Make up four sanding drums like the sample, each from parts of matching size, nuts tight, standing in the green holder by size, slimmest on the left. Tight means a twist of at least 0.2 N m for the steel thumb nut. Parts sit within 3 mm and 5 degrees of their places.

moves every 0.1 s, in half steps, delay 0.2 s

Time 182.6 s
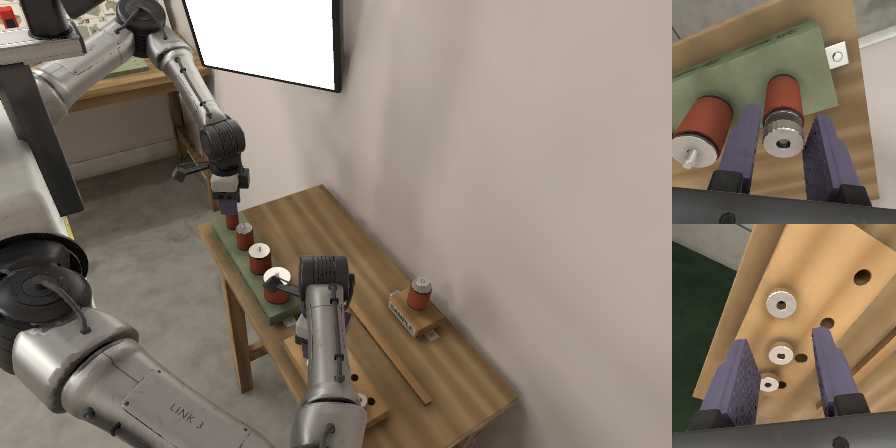C543 R502691369500600500535500594040e499639288 L447692462500600500488500599033e397610516

L500500500500388500500e500498500
L500502500500386500500
L500500500500386500500
L500500500500388500500e500502500
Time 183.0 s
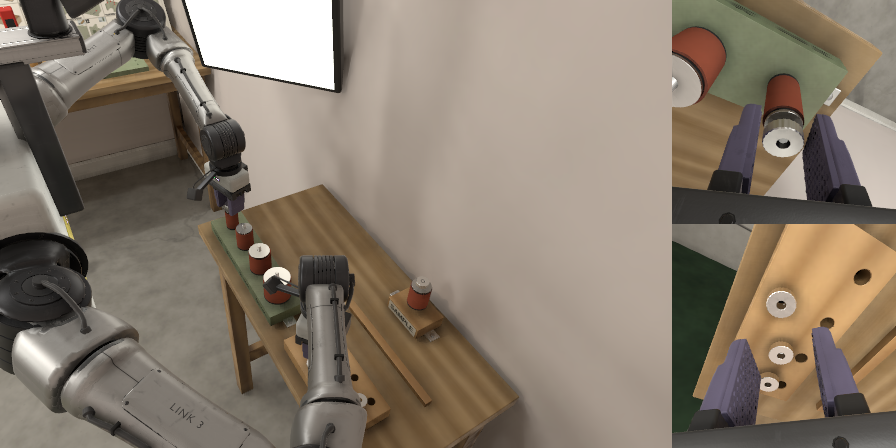C543 R502691369500600500535500594040e499639288 L447692462500600500418500558033e397611516

L500500500500388500500
L500500500500386500500
L500500500500386500500e498502502
L500500500500388500500
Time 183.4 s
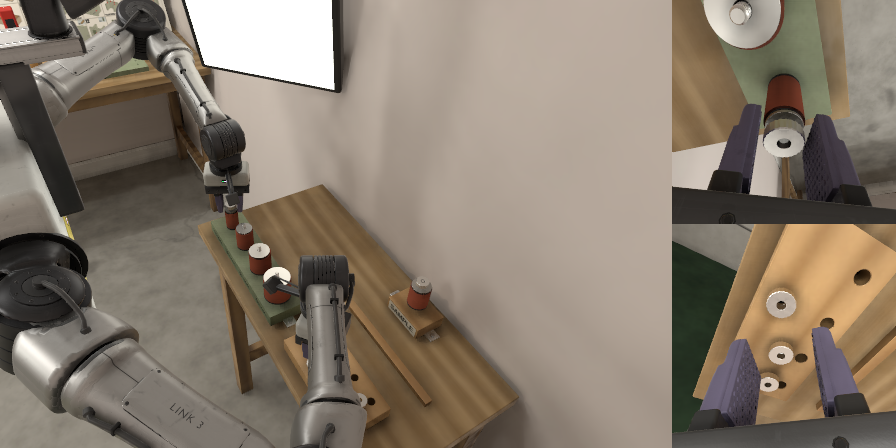C543 R502691369500600500535500594040e499639288 L447692462500600500405500469033e396612516

L500500500500388500500
L500500500500386500500e500504500
L500500498500386500500
L500500500500388500500
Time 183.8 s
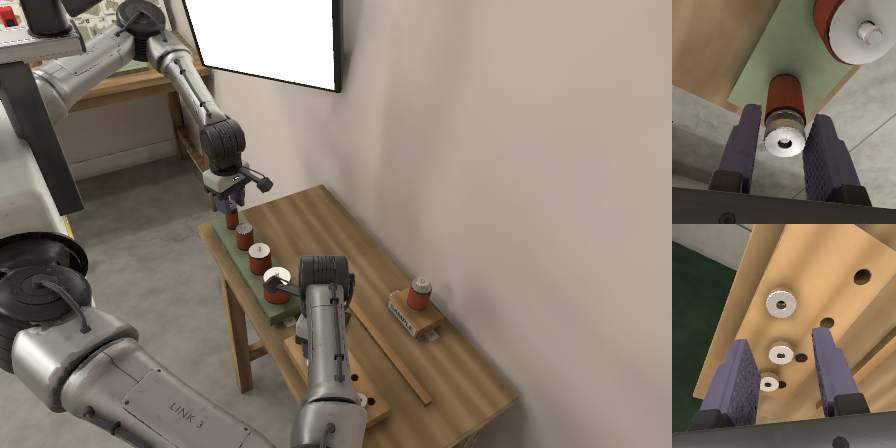C543 R502691369500600500535500594040e499639288 L447692462500600500450500414033e396613517

L500500500500388500500e500502500
L500500500500386500500
L500500500500386500500
L500500500500388500500e500504500
